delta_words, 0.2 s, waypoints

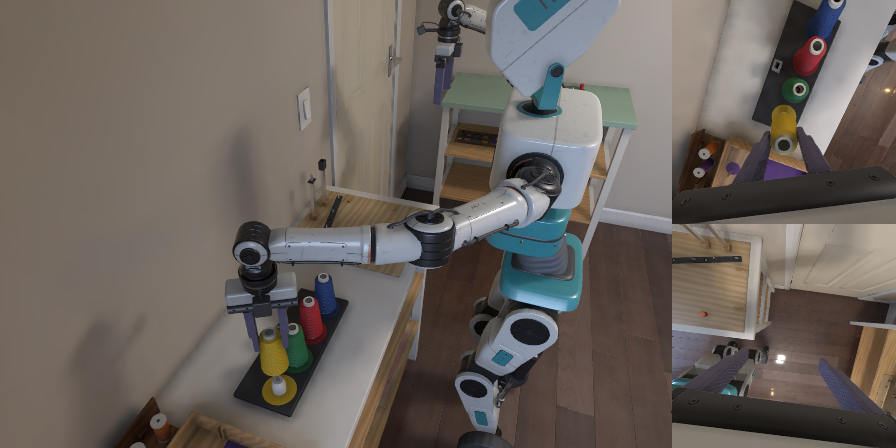R 329 599 1498, 0 100 0, 39 0 92, 128. L -159 765 623, 0 100 0, 99 0 14, 46. Base. Camera 947, -2 60 80, 100 3 0

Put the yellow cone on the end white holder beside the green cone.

R right 0 L left 1 away 1 tipaway 0 close 6 B500500500
